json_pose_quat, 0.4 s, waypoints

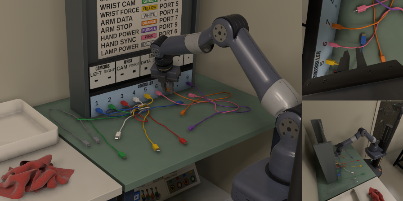R 704 -46 73, 18 -34 -92, -89 -46 0, 20. Base. Camera -600 1119 795, 71 -58 -40, -63 -78 2
{"arm": {"position": [0.704, -0.046, 0.073], "rotation": [0.100, 0.838, -0.509, 0.167], "gripper": 0.020}, "base": [0.000, 0.000, 0.000]}

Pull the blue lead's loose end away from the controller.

{"arm": {"position": [0.690, -0.028, 0.060], "rotation": [0.127, 0.700, -0.691, 0.126]}}
